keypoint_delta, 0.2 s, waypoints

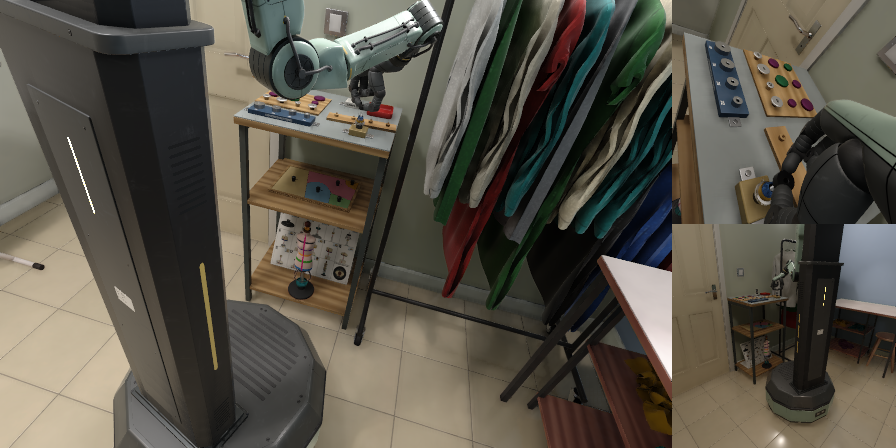R 116 317 956, 0 100 0, -53 0 85, 7, tips 22 37 128, 24 73 131, 8 54 76, -13 51 68. Base. Camera 1209, 8 60 80, 99 -13 0

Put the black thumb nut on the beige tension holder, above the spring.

R500506500497499506504499494t501508497i501491496m500500501r500500500
